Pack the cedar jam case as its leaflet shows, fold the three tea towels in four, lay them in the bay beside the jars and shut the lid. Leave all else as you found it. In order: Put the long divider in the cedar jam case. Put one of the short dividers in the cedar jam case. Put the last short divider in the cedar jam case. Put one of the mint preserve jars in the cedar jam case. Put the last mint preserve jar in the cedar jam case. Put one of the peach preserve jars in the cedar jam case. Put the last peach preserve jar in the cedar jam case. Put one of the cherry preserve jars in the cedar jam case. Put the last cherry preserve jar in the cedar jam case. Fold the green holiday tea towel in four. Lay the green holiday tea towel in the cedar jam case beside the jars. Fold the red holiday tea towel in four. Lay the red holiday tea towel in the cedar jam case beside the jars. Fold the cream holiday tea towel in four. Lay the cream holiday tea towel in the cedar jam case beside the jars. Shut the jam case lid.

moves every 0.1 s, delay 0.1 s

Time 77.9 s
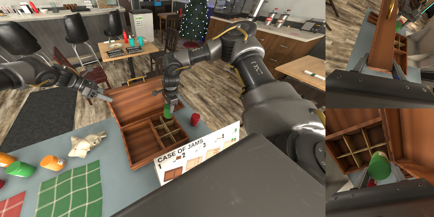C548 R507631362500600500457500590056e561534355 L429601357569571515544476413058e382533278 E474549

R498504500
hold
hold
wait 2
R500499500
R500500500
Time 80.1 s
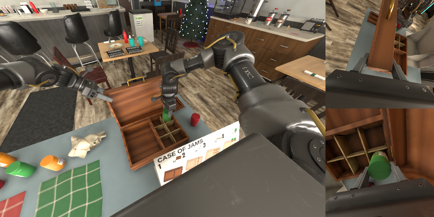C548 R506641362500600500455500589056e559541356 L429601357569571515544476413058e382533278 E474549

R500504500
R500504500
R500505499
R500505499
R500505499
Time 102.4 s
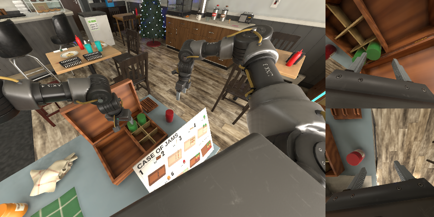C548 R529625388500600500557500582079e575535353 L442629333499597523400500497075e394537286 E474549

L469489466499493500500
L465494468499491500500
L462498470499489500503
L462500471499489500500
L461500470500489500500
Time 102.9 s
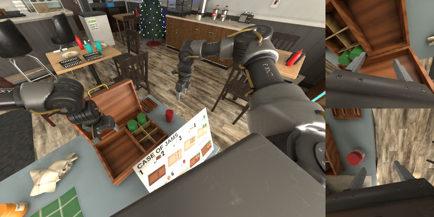C548 R529625388500600500557500582079e575535353 L425625316496598521402500482078e377534274 E474549

L461500470500488500500e470497470
L462500471499488500503e472496469
L462500472499488500500e472498467
L461500472500488500500e474500465
L460501473500486500500
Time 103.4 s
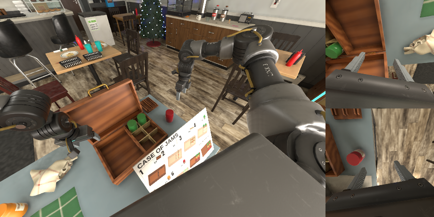C548 R529625388500600500557500582079e575535353 L404625300492598520409500460081e363533257 E474549

L459502473499484500500
L459502474499484500500
L458502474499483500500
L458502475499483500500
L458502475499482500500e485503462
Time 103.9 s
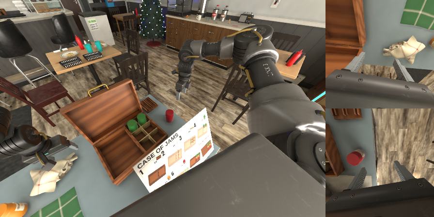C548 R529625388500600500557500582079e575535353 L383626286487598516424500435081e352536237 E474549

L458502475500482501500e487502462
L459502475500483501500e488504461
L459502474500483501500e490505461
L460503473500483501500
L463504471500483501500
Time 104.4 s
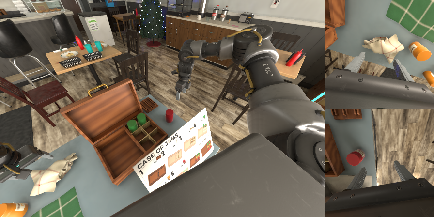C548 R530625388500600500557500582079e575535353 L364627275483598512445500417081e346538217 E474549

L468506468500482501500
L472508465500482500500
L475509462500482500500
L477510460500483500500
L478510461500483501500
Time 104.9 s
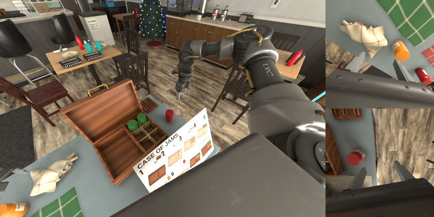C548 R530625388500600500557500582079e575535353 L349631257480598506473500404081e345544198 E474549

L478511462500484501500
L482511469500486501500
L487513477500490501500
L492516487500494500500
L497518494
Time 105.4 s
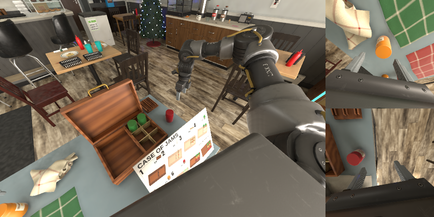C548 R530625388500600500557500582079e575535354 L340637242478598501496500400081e346549185 E474549

L499518499
L500518501e498501509
L500518501
L500517500
L501515499
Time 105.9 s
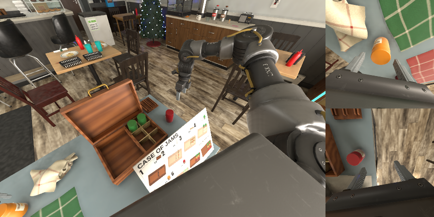C548 R529625388500600500557500582079e575535353 L339646241478598501498500400081e346551188 E474549

Re500499500 L501511500e500507503
L500506500e501506500
L500502500
hold
hold
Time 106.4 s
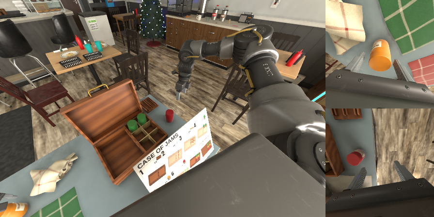C548 R530625388500600500557500582079e575535353 L339650241478598501498500400081e346552188 E474549

L500500500500500500460
L500500500500500500460
L500500500500500500460
hold
L500500500500500500460
L500500500500500500490
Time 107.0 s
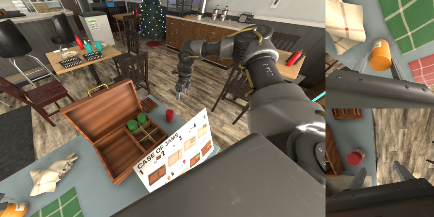C548 R530625388500600500557500582079e575535353 L339650241478598501498500400056e346552188 E474549

L500500500500500500490
L500500500500500500490
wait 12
L500498500
L500494500
L500486500
L501480500
L503472502
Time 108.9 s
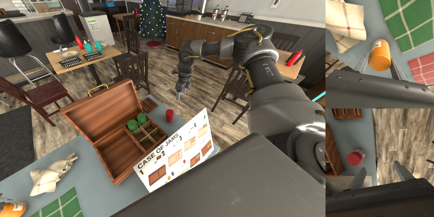C548 R530625388500600500557500582079e576535353 L340645241479598501498500400056e346551187 E474549

L504468504
L506464508
L508463512
L511466517499503500500e498482516
L513471520499506500500e498478519
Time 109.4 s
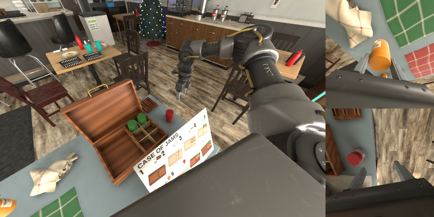C548 R530625388500600500557500582079e575535354 L343628247479598501495500400056e346546189 E474549

L513479524500510500500e499478521
L513487526500513500500e500482524
L512494527500516500500e500487524
L511497527500517500500
L512497527500517500500
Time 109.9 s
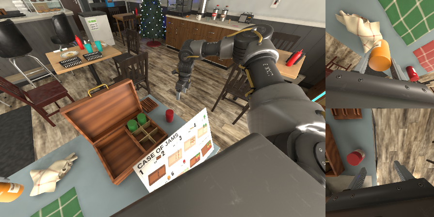C548 R530625388500600500557500582079e575535353 L349623258479598505473500404056e346538201 E474549

L513497527500517500500
L515497527501518500500
L518497527501518500500
L524498526500517500500
L531498525500516500500e505491531
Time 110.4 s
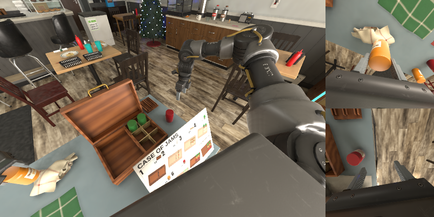C548 R530625388500600500557500582079e575535354 L357623272482598512445500417056e346536213 E474549

L537497524500516500500e507491534
L541497523500516500500e508492535
L544497523500516499500e511493538
L544498523500516499500e513492539
L543497524500516499500e515494540
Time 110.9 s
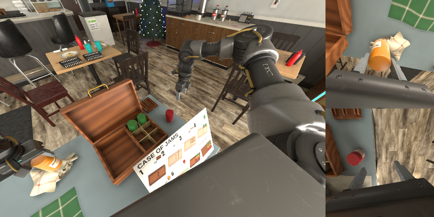C548 R530625388500600500557500582079e575535353 L377622285486598516424500435056e351531232 E474549

L543498523500516500500e516494539
L544498523500516500500e519494540
L544498522501516500500e521494538
L543497522501515500500
L543497522501514500500
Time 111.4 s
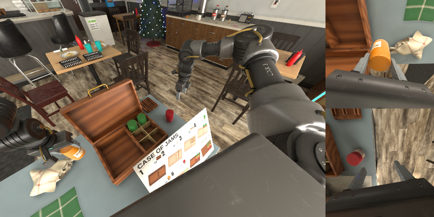C548 R529625388500600500557500582079e575535353 L399622296491598519409500459056e360529252 E474549

L544497522500514500500
L544498521500513500500
L544498521500512500500
L544497521500511500500e531498532
L544497520500512500500e531496529
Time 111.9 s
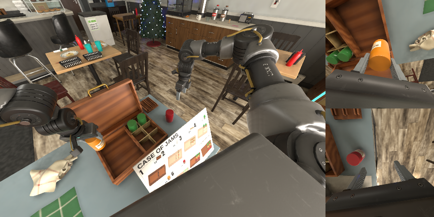C548 R529625388500600500557500582079e575535353 L424621309496598521402499482056e375528270 E474549

L544497520501512499500e534497527
L544498520501511499500e533498525
L542498520500510500500
L540498520500509500500
L537498521501506500500
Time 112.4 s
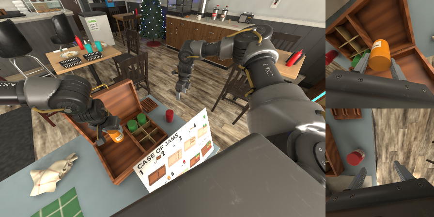C548 R529626388500600500557500582079e575535353 L443621319500598521400500499056e392528283 E474549

L533498521501503500500
L531498520
L530498519500501500500
L529498520
L529499520
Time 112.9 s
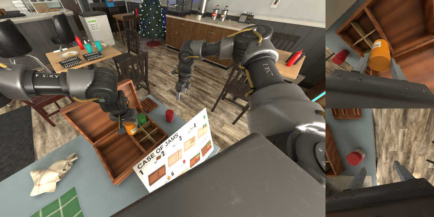C548 R529626388500600500557500582079e575535353 L459621329500598521400499503056e408529291 E474549

L530499521
L529499520
L528499519e532501507
L525501517
L520504514
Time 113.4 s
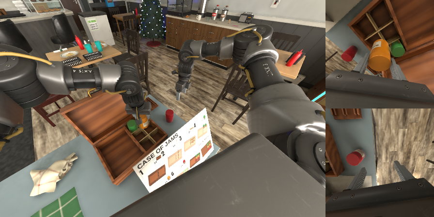C548 R529626388500600500557500582079e575535353 L473621340500598521400499503056e425531296 E474549

L513509509e512514504
L507513505e508516504
L503516501e504514503
L500517500e502511502
L500518499
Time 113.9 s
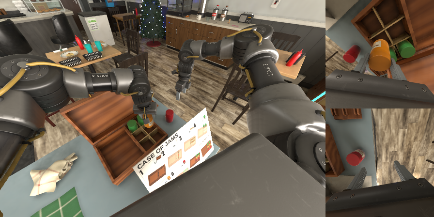C548 R530626388500600500557500582079e575535353 L477628343500598521400500503056e429538298 E474549

L500517500
L500517499
L500518499
L500518499
L500518500
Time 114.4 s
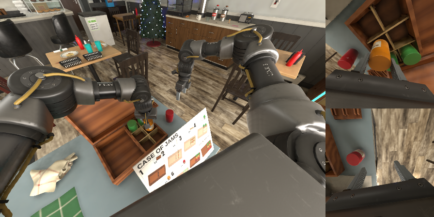C548 R529625388500600500557500582079e575535353 L477638343500598521400500503056e430545298 E474549

L500516499
L500515499
L500513500
L499512499
L499508499
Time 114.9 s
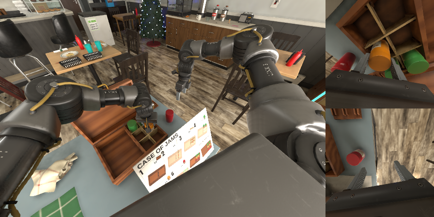C548 R529625388500600500557500582079e575535353 L477646343500598521400499503056e431551299 E474549

L500506499
L500503500
L500502500
L500501500
hold
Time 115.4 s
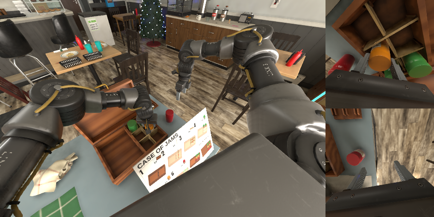C548 R529625388500600500557500582079e575535354 L477648343500598522400500503056e431552299 E474549

hold
L500499500
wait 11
L500500500500500500510
hold
L500498500
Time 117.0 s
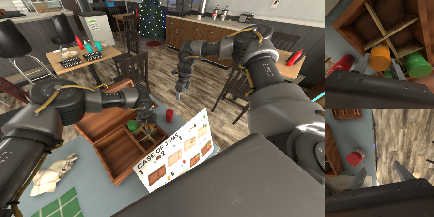C548 R529625388500600500557500582079e575535353 L477648343500598521400500503060e431552299 E474549

L500491500
L500483500
L499476498
L495472496
L487474491500499500500
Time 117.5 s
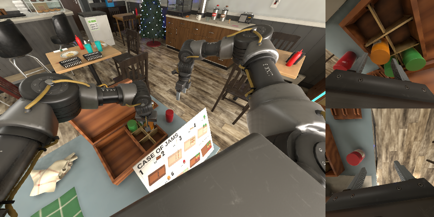C548 R529625388500600500557500582079e575535353 L476639342500598522400500503066e429546299 E474549

L478479485500498500504
L470484478500497500500
L464488475500497500506
L462489473500497500500
L462489473500497500500
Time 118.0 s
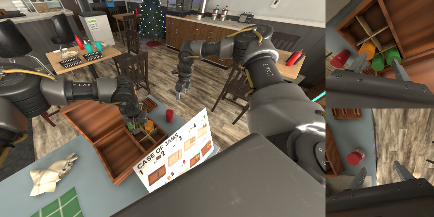C548 R530625388500600500557500582079e575535353 L462631332499597522400500498072e411539294 E474549

L462489472499497500500e462487484
L462490472499496500503e462487482
L461491474499495500500e462488480
L460493475499494500500
L459496477499493500500
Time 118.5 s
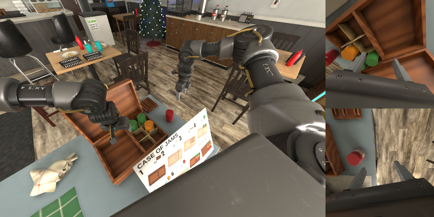C548 R529625388500600500557500582079e575535353 L442626318498598522400500491075e392533284 E474549

L457498479500491500503
L456500479500490500500
L456500479499489500500
L456500479499489500500e469497471
L456500480500489501503
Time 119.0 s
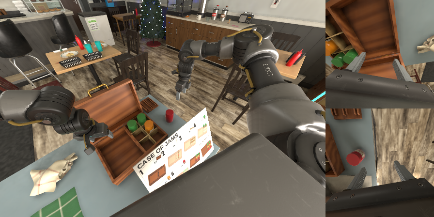C548 R530625388500600500557500582079e575535353 L420625307495598521404500473078e374533270 E474549

L457500480500489501500
L457500479500489500500
L457500479500487500500
L457501478500486501500
L458502476500484502500
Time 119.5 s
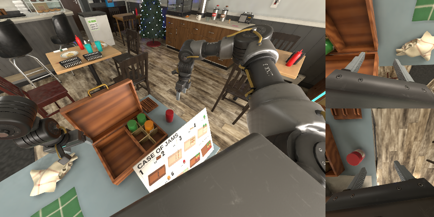C548 R530625388500600500557500582079e575535354 L398625296490598520412500453081e360534253 E474549

L458502475500483502500e481501466
L459502475501483501500e483500464
L459502475501483501500
L459502475501483502500
L458502475501483502500
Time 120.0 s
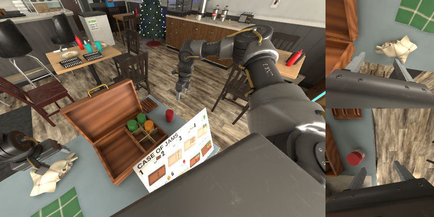C548 R530625388500600500557500582079e575535354 L377627283482597517429499429081e351535234 E474549

L459502475502483502500
L459502475502483502500
L458502476502484502500
L458502476502486502500e494504461
L458502477501489502500e495505461
